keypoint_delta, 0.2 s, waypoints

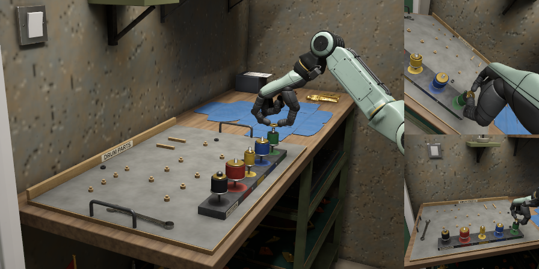R 205 407 1323, 0 100 0, -93 0 37, 8, tips 23 36 128, 24 74 130, 8 53 77, -13 51 68. Base. Camera 514, 0 31 95, 100 -1 0

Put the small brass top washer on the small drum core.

R499501499493500504508500498t500503498i501496498m500500501r500500501 B500500500
